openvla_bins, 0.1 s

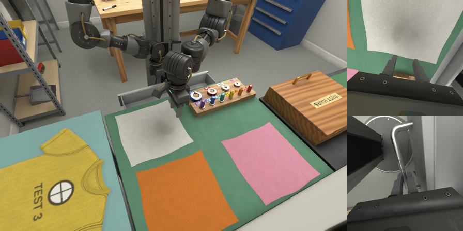R -85 -173 1028, 3 73 68, 42 61 -67, 12. L 9 -23 726, -2 65 76, -42 -70 58, 43. Base. Camera 1406, 2 -65 -76

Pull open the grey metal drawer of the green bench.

125 123 132 131 127 129 18 128 128 128 128 128 128 100 128 128 128
